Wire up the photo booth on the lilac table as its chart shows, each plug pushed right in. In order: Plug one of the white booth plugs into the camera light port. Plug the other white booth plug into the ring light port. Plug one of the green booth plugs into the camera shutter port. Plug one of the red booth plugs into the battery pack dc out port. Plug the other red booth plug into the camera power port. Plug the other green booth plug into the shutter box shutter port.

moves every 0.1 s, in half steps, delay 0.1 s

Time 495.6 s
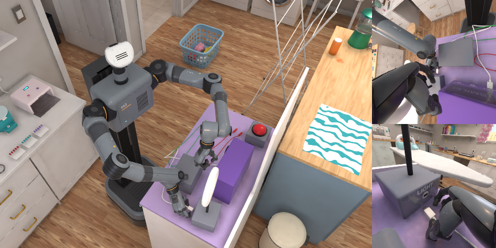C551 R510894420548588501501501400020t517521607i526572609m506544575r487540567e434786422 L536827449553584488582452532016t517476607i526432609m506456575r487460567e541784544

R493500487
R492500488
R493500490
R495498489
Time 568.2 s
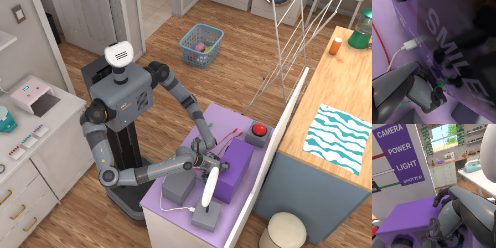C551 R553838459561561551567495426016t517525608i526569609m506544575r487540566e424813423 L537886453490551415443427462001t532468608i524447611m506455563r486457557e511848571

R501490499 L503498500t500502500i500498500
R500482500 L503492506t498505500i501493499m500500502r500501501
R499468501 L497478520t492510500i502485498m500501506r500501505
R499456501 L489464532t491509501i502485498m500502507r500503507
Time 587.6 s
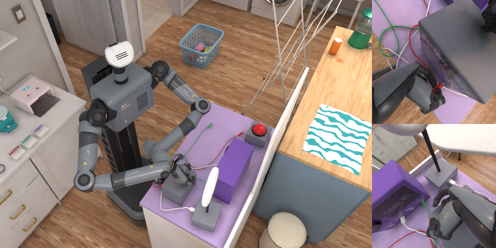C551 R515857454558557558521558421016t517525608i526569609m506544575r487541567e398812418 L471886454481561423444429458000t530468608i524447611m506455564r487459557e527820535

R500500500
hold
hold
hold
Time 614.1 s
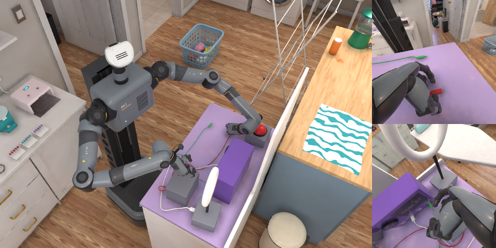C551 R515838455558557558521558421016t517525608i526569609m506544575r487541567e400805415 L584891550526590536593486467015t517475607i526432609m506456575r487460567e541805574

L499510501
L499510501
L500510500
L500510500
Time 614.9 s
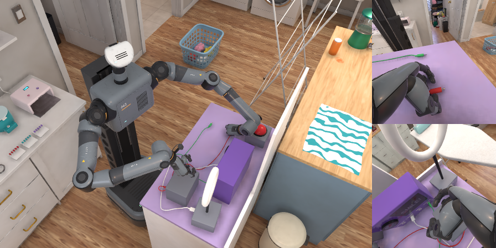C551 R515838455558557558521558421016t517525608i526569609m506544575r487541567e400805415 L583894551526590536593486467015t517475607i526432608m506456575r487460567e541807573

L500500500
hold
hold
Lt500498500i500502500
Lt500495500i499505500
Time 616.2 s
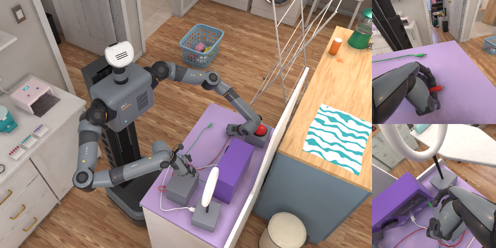C551 R515838455558557558521558421016t517525608i526569609m506544575r487541567e400805415 L584894551526590536593486467002t517469608i525444609m506456575r487460567e541807573

Lt501495498i500504497m500500499r500500499
L500502500t502485494i499510492m500500497r500500497
Lt502483493i499511491
Lt502486494i499511493m500500497r500500497
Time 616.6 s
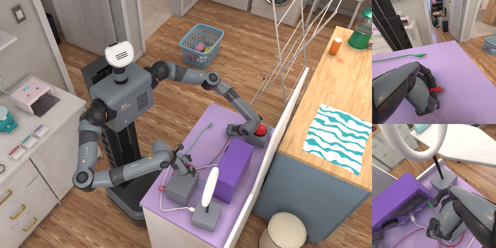C551 R515838455558557558521558421016t517525608i526569609m506544575r487541567e400805415 L584894551526590536593486467001t517468607i525446608m506456573r487460565e541807573

Lt502487495i499511494m500500497r500500497
L500502500t502488496i499510495m500500497r500500497
Lt503485494i499512493m500500497r500500497
Lt504483492i499515490m500500497r500500497
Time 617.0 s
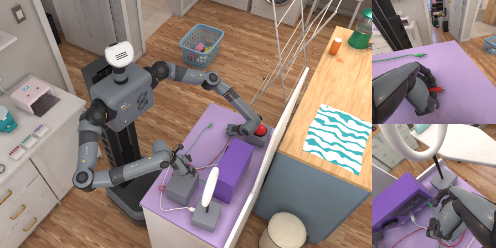C551 R515838455558557558521558421016t517525608i526569609m506544575r487541567e400805415 L584894551526590536593486467000t516468607i525446609m506456570r487459562e541807573

Lt504480490i499517488m500500497
Lt504478488i498519486m500500497r500499497
Lt505476487i498521484m500500497
Lt506475486i499521483m500500497r500499498
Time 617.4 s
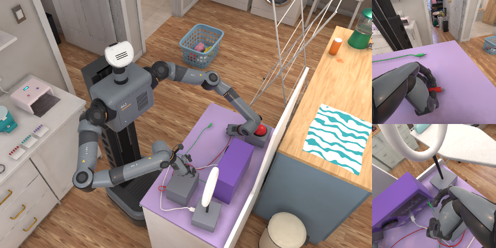C551 R515838455558557558521558421016t517525608i526569609m506544575r487541567e400805415 L584894551526590536593486467000t515467607i524447609m506456566r487459559e541807573

Li498521483m500499498r500499498
Lt513476487
Lt515477487
L499504501500500500500
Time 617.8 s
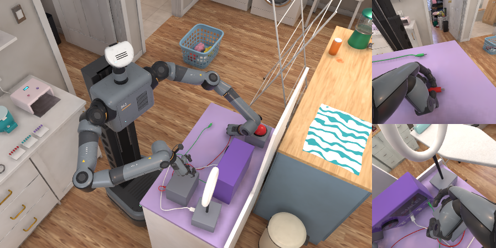C551 R515838455558557558521558421016t517525608i526569609m506544575r487541567e400805415 L584894550526590536593486467000t516466607i525447609m506455564r486458556e541807573

Lt513477486
Lt511476486
Lt507476486
hold
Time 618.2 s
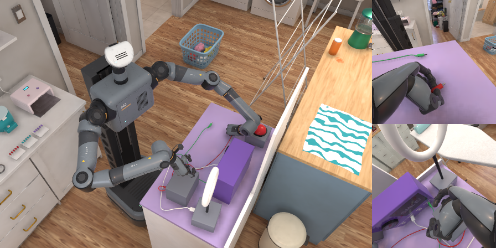C551 R515838455558557558521558421016t517525608i526569609m506544575r487541567e400805415 L583894550526590536593486467000t527467608i525446610m506455564r486458556e541807573

hold
hold
hold
hold
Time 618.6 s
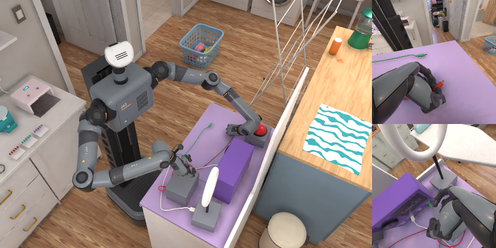C551 R515838455558557558521558421016t517525608i526569609m506544575r487541567e400805415 L583894550526590536593486467000t531467607i525446610m506455564r486458556e541807573

hold
hold
hold
hold
hold
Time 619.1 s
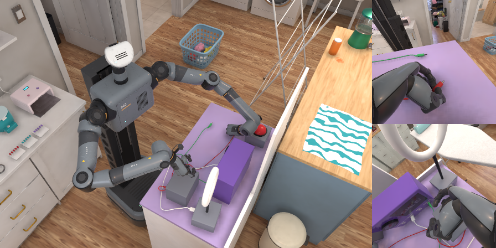C551 R515838455558557558521558421016t517525608i526569609m506544575r487541567e400805415 L583894550526590536593486467000t531467607i525446610m506455564r486458556e541807573

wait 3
L503500503
R508498503 L503484503
R515494507 L501462501
R517492509500498500500 L497448497496506501500
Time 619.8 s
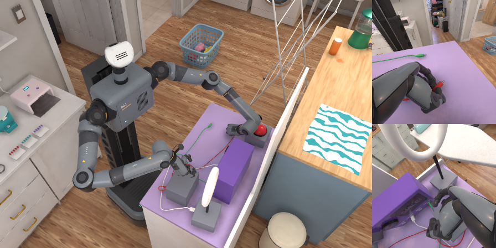C551 R516838455558557558521558421016t517525608i526569609m506544575r487541567e401805415 L584893551526590536593486467000t531466607i525446610m506455564r486458556e541806574

R520492509 L493448493489514503500
R521492508500498497500 L489462488484520504500
R524492511 L486480485482526504500
R528490512 L485490484479528504500
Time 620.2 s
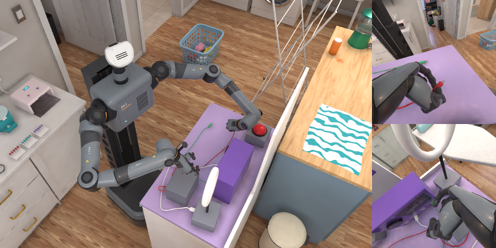C551 R520836457558557559523558422016t517525608i526569609m506544575r487541567e406805416 L582882549528592527590485459000t531467607i525446610m506455564r486458556e542799581

R532488514500498500500 L485494484479528504500
R534488515 L486496483479530504500
R535486517 L488498481477530502500
R538486517500498497500 L486500480477530502500
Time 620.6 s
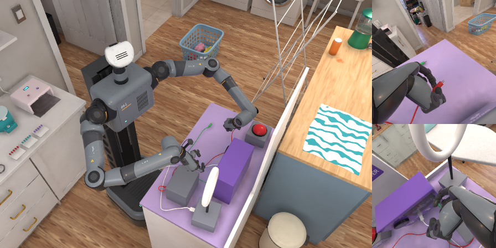C551 R527834460557557559524558422016t517525608i526569609m506544575r487541567e413805417 L579881544529596505579479443000t531467607i525446610m506455564r486458556e541795589

R539486518 L485498478479530501500
R540486520 L485498478479528498500
R540488520500500500500 L486500477479528498500
R540488520 L485500476479530498500
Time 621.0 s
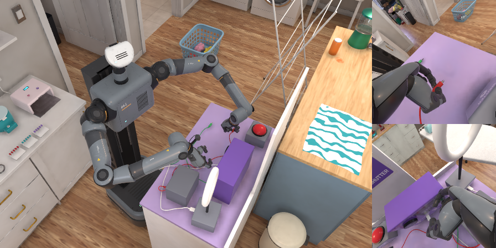C551 R536831464557556560525558422016t517525608i526569609m506544575r487541567e423804419 L576881538528594482565468431000t531467607i525446610m506455564r486458556e539792595

R540488520500498500500 L485500476477530497500
R540488520 L484498477477530497500
R540488520 L484500477479530495500
R539490521 L482498475479530495500
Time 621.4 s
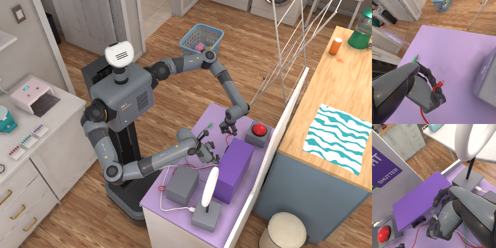C551 R545828468556556561526558423016t517525608i526569609m506544575r487541567e432803423 L573881532523589461547455425000t531467607i525446610m506455564r486458556e537790600

R539490521 L482500475480530494500
R539490521 L482500475479530492500
R540492522 L481500474479530492500
R539492524499502501500 L481500474480530491500
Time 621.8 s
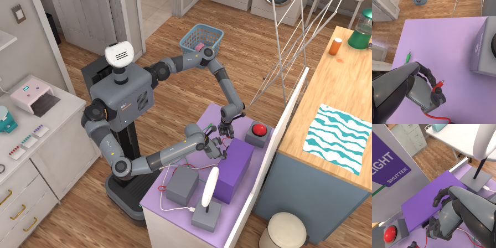C551 R554826473556556561526558423016t517525608i526569609m506544575r487541567e441800428 L569880526517581443527441424000t531467607i525446610m506455564r486458556e535788604

R539492524 L479502475480530491500
R539492524 L479502475479528490500
R539494524500502500500 L478502477481528488500
R538494525 L478502477481530488500
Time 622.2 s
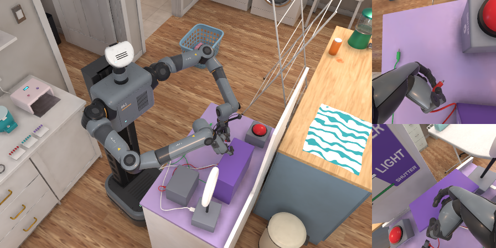C551 R563825478556557560525558422016t517525608i526569609m506544575r487541567e450798435 L564880520508570429506428430000t531466607i525446610m506455564r486458556e533788607

R538496525501502501500 L478504477481530488500
R538498525 L479504475481528485500
R536502524500502500500 L479506475481528485500
R532506522 L478506474481528485500
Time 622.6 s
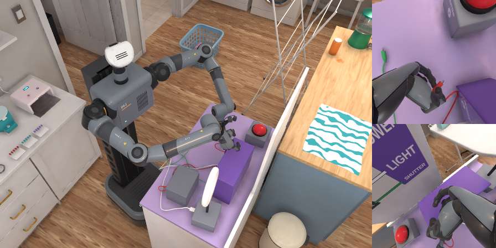C551 R571824484556557560523559422016t517525608i526569609m506544575r487541567e457795443 L559881514497558419483420443000t531466607i525446610m506455564r486458556e531788609

R528508521500502500500 L478506474482528484500
R521512516 L481506474482526484500
R514516512499502499500 L487508471482526484500
R511518509 L495512469482524481500
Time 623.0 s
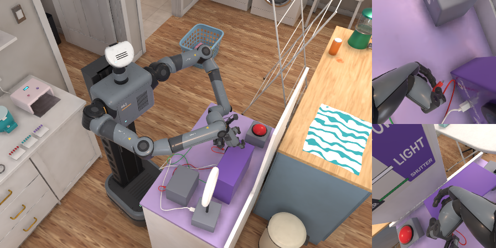C551 R578826488557557559522559422016t517525608i526569609m506544575r487541567e462794450 L554882508485548413463416460000t531466607i525446610m506455564r486458556e531791610

R507516507 L504512466485522481500
R503510503 L503508477492512488500
hold
hold
